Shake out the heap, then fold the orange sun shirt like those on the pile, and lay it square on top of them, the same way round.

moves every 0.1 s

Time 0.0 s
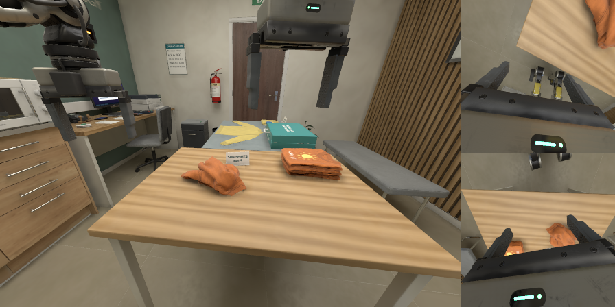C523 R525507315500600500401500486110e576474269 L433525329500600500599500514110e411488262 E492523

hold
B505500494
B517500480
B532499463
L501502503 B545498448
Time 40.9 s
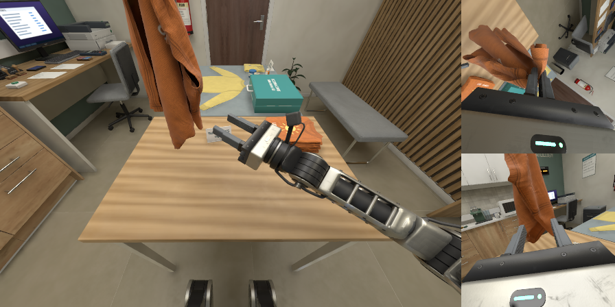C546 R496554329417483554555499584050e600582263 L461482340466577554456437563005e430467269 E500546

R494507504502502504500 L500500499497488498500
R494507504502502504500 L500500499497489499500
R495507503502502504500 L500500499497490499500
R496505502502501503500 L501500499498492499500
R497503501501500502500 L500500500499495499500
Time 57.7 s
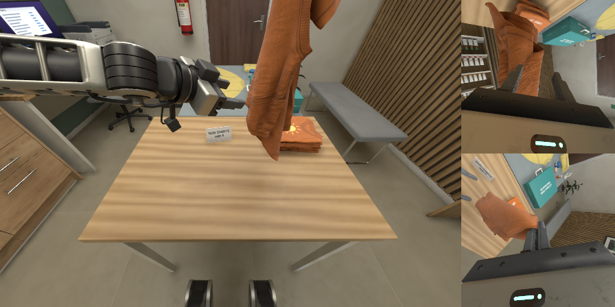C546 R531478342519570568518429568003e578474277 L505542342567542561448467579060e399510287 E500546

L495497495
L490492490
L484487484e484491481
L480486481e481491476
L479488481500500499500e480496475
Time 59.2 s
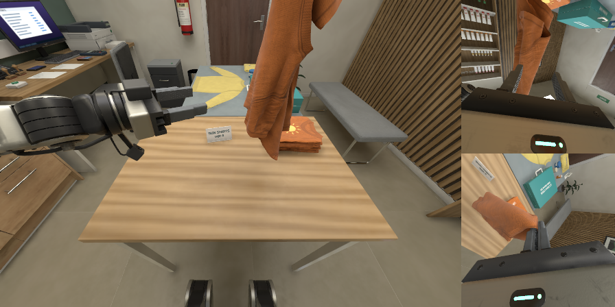C546 R531478342519570568518429568003e578474277 L485537327584511554447490584060e377531260 E500546

L497512499500503490500
L498512499499502491500
L498512499499502492500
L499511499500502493500
L499508500
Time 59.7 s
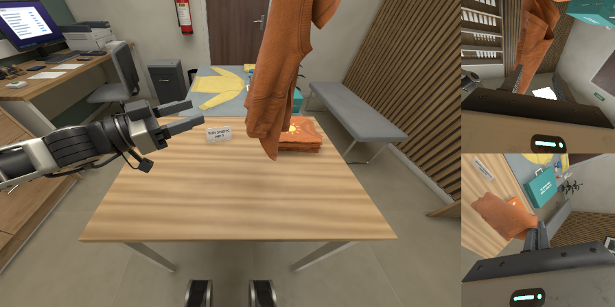C546 R531478342519570568518429568003e578474277 L484543326587497550450499587060e377545257 E500546

L500503500
hold
hold
R498501500500502502500 L499501500500499499485
R497501500499504505500 L498501500500498499500
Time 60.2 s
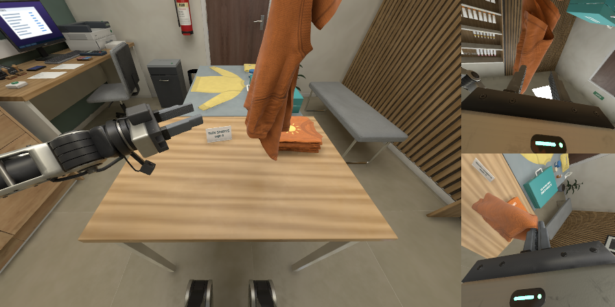C546 R530478342518571568521430568003e577474277 L483545326586494550450500587045e377547256 E500546

R495501500499507508500 L498501500500498499500
R495501501500509510500 L497501501501497499500
R493502501500510512500 L497501501501496499500
R492502501500511513500 L496502501501496499500
R492502501499511513500 L496502501501496499500
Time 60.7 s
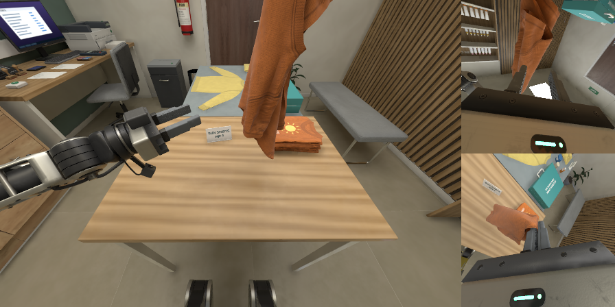C546 R527479343515575565547437562003e575474279 L481545326583492555445500583045e378553253 E500546

R492501501499511513500 L496502502501496499500
R492501501500512513500 L496501502501496499500
R492502501500512513500 L496501501501496499500
R491502501500511513500 L497502501500496499500
R492502502499511513500 L497502502500496499500e506517493
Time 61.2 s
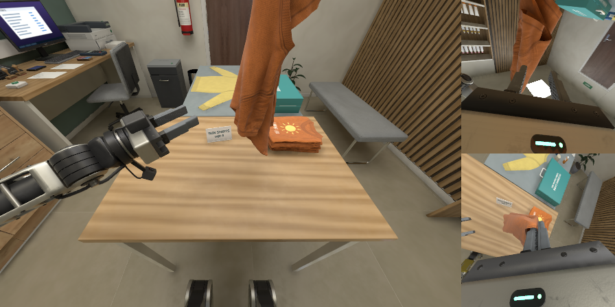C546 R523480343510578561572452550003e572475280 L479546327579490561439500579045e380560249 E500546

R492502502499511513500 L497502502501496499500e507518493
R491501502500511513500 L497502502501496499500
R491501501500511513500 L497502502501496499500
R491501501500511513500 L497501501501497498500e509517492
R491501502500511513500 L498502501501497498500
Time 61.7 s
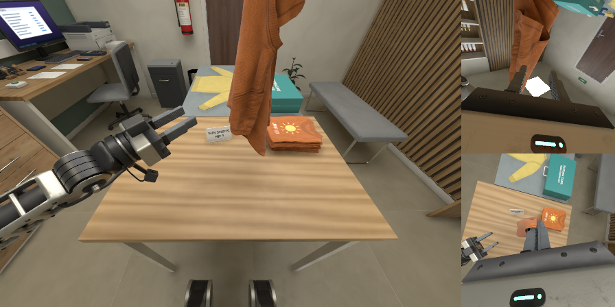C546 R518480344504580559589470535003e569475281 L478547328574488566434500575045e384569246 E500546

R491501502499512513500 L498502502501496499500
R491502502498512512500 L498501502501496499500
R491502501498513511500 L498501502501496499500
R491501501498513511500 L498502502501496499500
R491501501498514510500 L498502502502496499500e515519492
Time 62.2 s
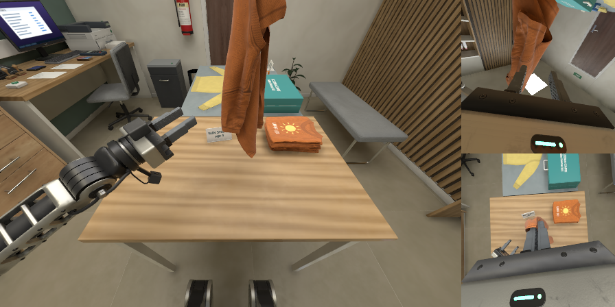C546 R513481345499583556599493511003e566476283 L477548329569484571428500570045e389577242 E500546

R491501502498514510500 L498502502502496499500
R491501502498514510500 L498502503501495499500
R491502502498513511500 L498502503501495499500
R491502502498513511500 L498502503501496499500
R491501501498513510500 L498502503501496499500e515513494
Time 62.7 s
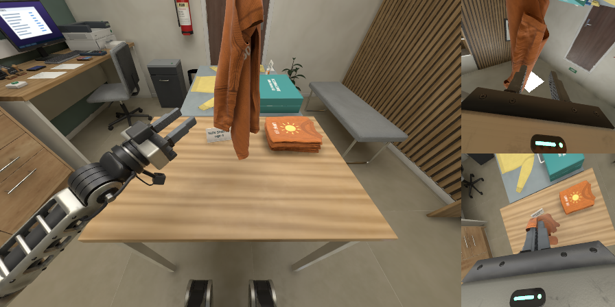C546 R508482346497584554598513485003e561476283 L476549331563481576423500564045e397586239 E500546

R491501501497514510500 L499501503501496499500
R491501502497514510500 L499501502501496499500e518514493
R490502502498513510500 L498502503502496499500
R490502502498513511500 L499502503502496499500
R490501502498514511500 L499502503501496499500e518512495
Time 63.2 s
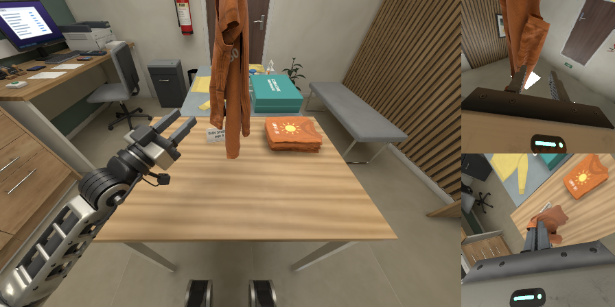C546 R503483347494586551587529461003e556477284 L475550332556478580418499558045e406592235 E500546

R491500502498513510500 L499501503501496499500
R491501501498511508500 L499501503501497499500e517510495
R494501501498509507500 L499501502501498499500
R496500501499507505500 L500501501501498499500
R497500500
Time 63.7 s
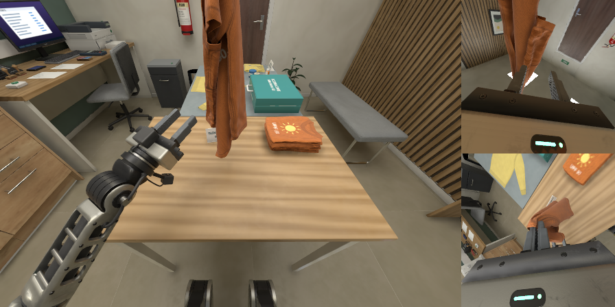C546 R500484348492586550575538446003e552477284 L475551333552476582415500553045e413597233 E500546

L500500500
hold
hold
hold
hold
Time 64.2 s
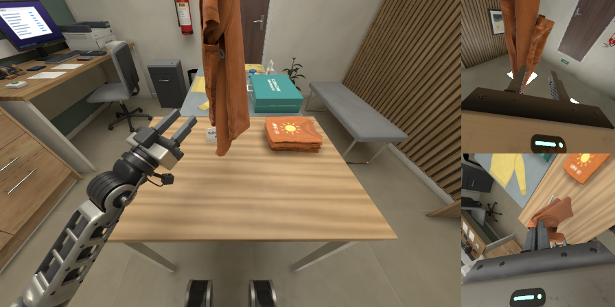C546 R499484348492586550575538446003e551477284 L475551333552476582415500553045e414597233 E500546

hold
hold
hold
hold
hold
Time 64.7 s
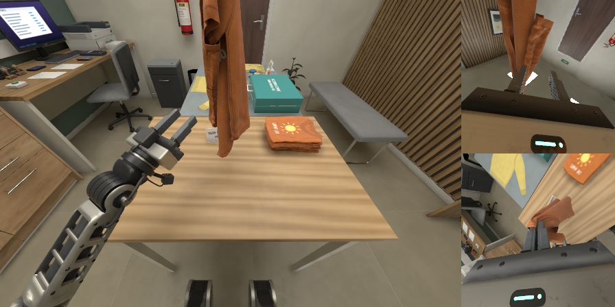C546 R499484348492586550575538446003e551477284 L475551333552476582415500553045e414597233 E500546

hold
hold
hold
hold
hold
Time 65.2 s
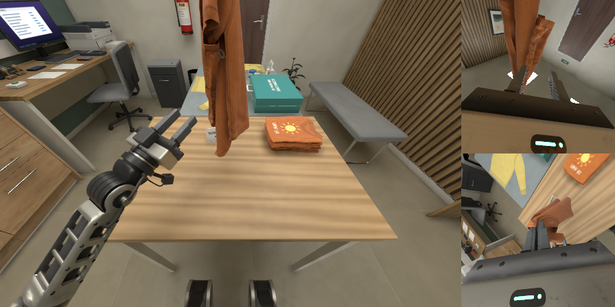C546 R499484348492586550575538446003e551477284 L475551333552476582415500553045e414597233 E500546

hold
hold
hold
hold
hold
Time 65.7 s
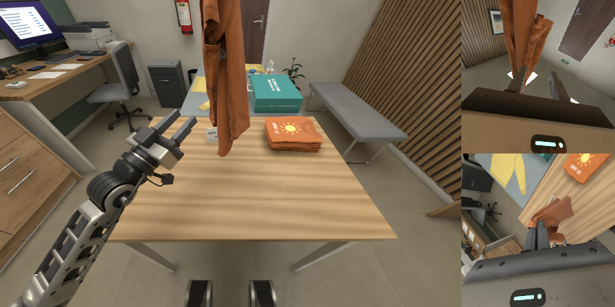C546 R499484348492586550575538446003e551477284 L475551333552476582415500553045e414597233 E500546

hold
hold
hold
hold
hold
R500500500499502501500 L501499501500500500491
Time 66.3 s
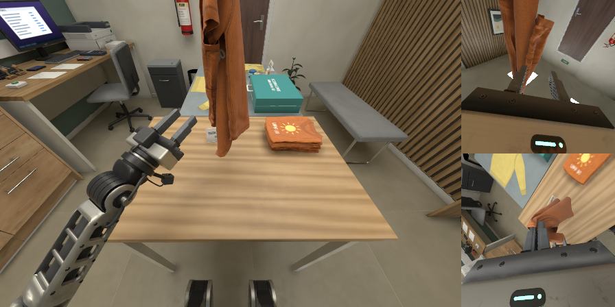C546 R499484348492586550575538445003e551477284 L475551333552476582415500553045e414597233 E500546

R500500500499504502500 L502497501e510505502
R500500500499506504500 L503495502499499500500e515507503
R501499500500507505500 L504494503e517507505
R501499500500508505500 L504492503499499501500e518506506
R500500500499509505500 L504492503499499501500e519506507
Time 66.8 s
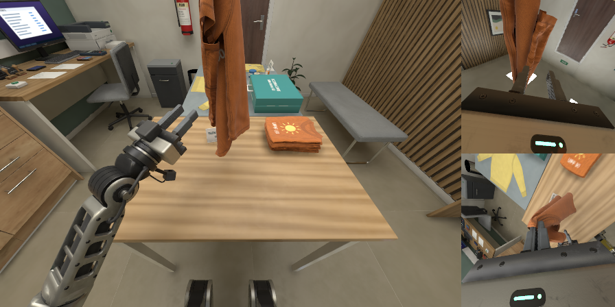C546 R500484348491586550564543436003e552477284 L476547335551477583415500552036e421600235 E500546

R499500500499510505500 L504492503500498500500e519506508
R500500500499510505500 L505493504500498500500e520506508
R500499500499510506500 L505492504499499500500e521504508
R500500500499509506500 L505491504499499501500e521503508
R500500500499509505500 L505493503499499501500e520503508
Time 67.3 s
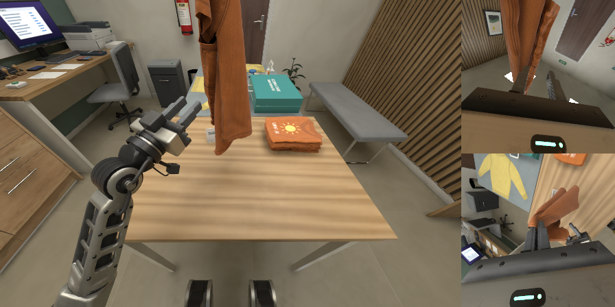C546 R499484348491586549549547426003e551477284 L479544337549478584414500550036e432603239 E500546

R500500500499508505500 L504494503e518503507
R500500500499506504500 L503495502500499500500e513502506
R500500500500505502500 L502496501e508500504
R500500500500503501500 L501498501e503500502
Le501499501
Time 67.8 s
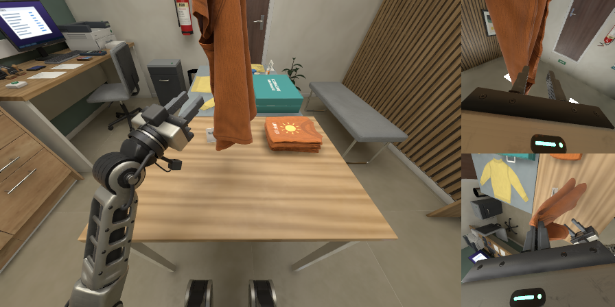C546 R499483348492586550538549421003e551477284 L480541338548479585413500549036e438603242 E500546

hold
hold
L500500500499500500500
hold
hold
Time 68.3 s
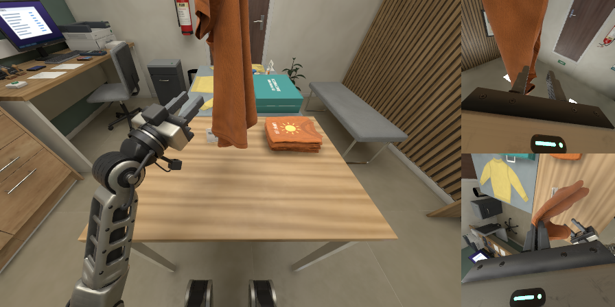C546 R499484348492587549538549421003e551477284 L480541338548479585413500549036e438603242 E500546

hold
hold
hold
hold
hold
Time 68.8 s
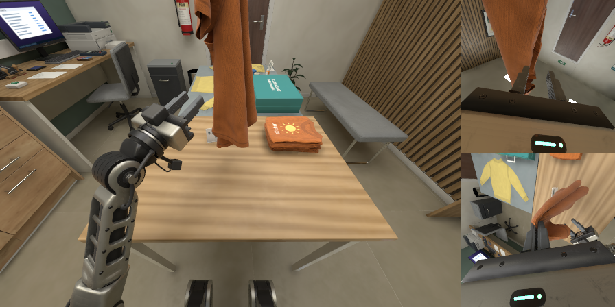C546 R499484348492587549538549421003e551477284 L480541338548479585413500549036e438603242 E500546

hold
hold
hold
hold
hold
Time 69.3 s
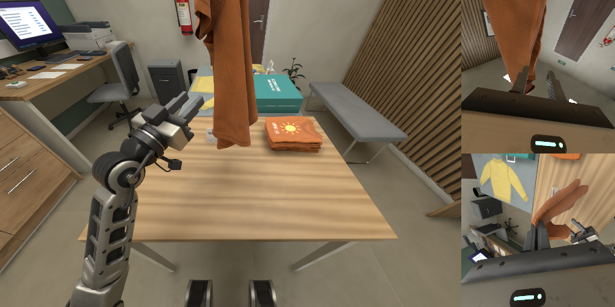C546 R499484348492587549538549421003e551477284 L480541338548479585413500549036e438603242 E500546

hold
hold
hold
hold
hold
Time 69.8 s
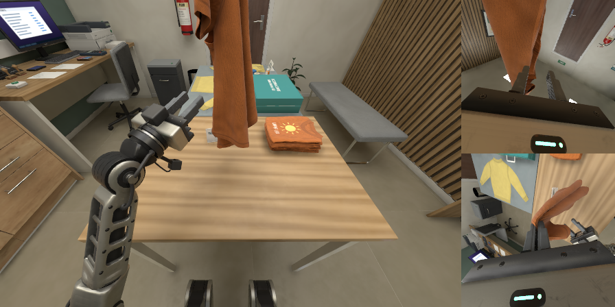C546 R499484348492587549538549421003e551477284 L480541338548480585413500549036e438603242 E500546

hold
hold
hold
hold
R500500499 L498500499500503500500
R500500497 L495500499500506501500
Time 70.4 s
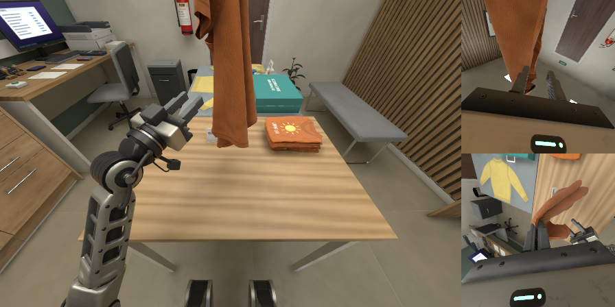C546 R499484347492587549538549421003e551477284 L480541337551480584414500552036e436603242 E500546

R500499495 L492499499500509501500
R500499494 L490498499499512501500
R500500493 L489498498499514501500
R500500492 L489498498499516501500
R500500492 L490499498499516501500
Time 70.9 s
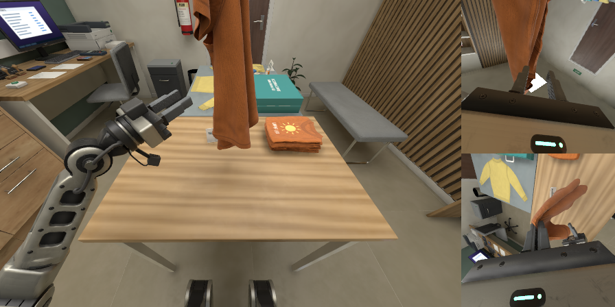C546 R500483344492586550538549421003e554476283 L474540337570482569429499571036e408593247 E500546

R500500492 L491500498498515501500e457467506
R500500492 L492500498498515501500e481482507
R500500492 L495498498499516501500
R500500493 L497498497499517501500
R500500493 L499499497499517501500
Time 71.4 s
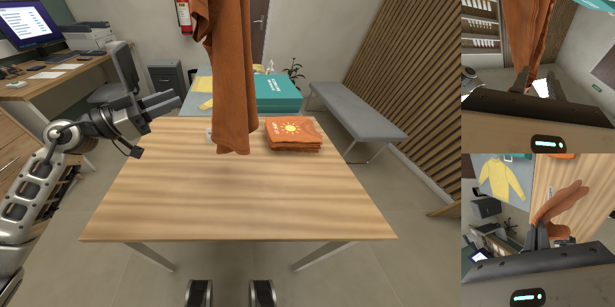C546 R499483340492586550538549421003e557475283 L471540336587486547453500588036e398584252 E500546

R500500492 L501500498499516501500
R500499492 L502500499499516501500
R500499492 L503501501500516502500
R500500492 L503501503500516502500
R500500492 L503501505500516501500
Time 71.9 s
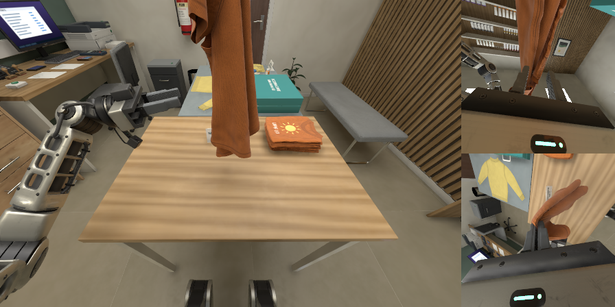C546 R499483336492586550538549421003e559474282 L472540336597488519481499598036e402582263 E500546

R500500492 L504502507500516501500
R500500492 L505502508499515501500
R500500492 L506502508499515502500
R500500493 L507502509500515502500
R500500494 L507502509500513501500
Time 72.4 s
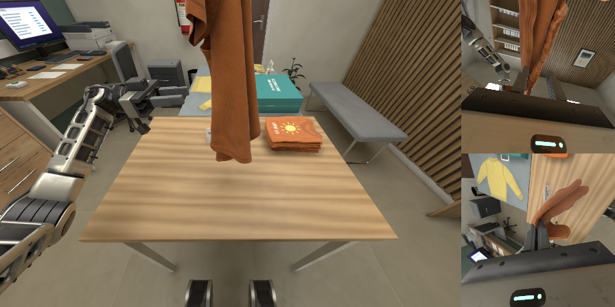C546 R499483332492586550538549421003e561474281 L475541341599490491509500600036e409576279 E500546

R501500495 L506502507500510501500
R500499496 L504501504500507501500
R500499497 L503501502
L501500501500501500500
hold
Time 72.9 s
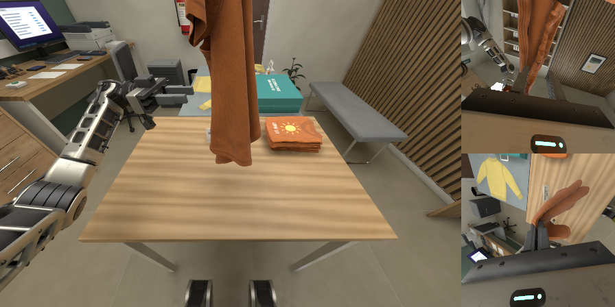C546 R499483330492587549538549421003e562473280 L477542342598491482518500598036e414572285 E500546

hold
hold
hold
hold
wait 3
L504500500500500500496
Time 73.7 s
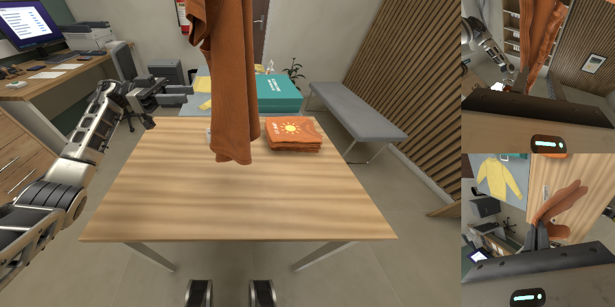C546 R499483330492587549538549421003e562473280 L477542342598491482518500598036e414572285 E500546

L509500500
L515499499
R500500500 L519498498
L522498498
L524498498
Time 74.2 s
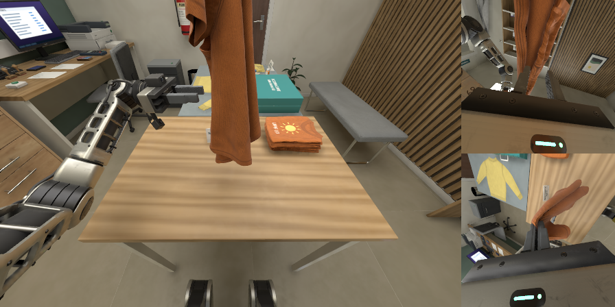C546 R499483330492587549538549421003e562473280 L485541342598491482518500598032e417573286 E500546

L524497497
L524498496
L523498496
L521498497
L516499497
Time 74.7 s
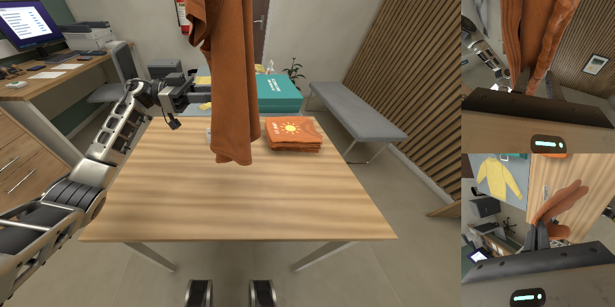C546 R499483330492587549538549421003e562473280 L497540340598491482518500598032e422574287 E500546

L511499498
hold
hold
L500500500
hold
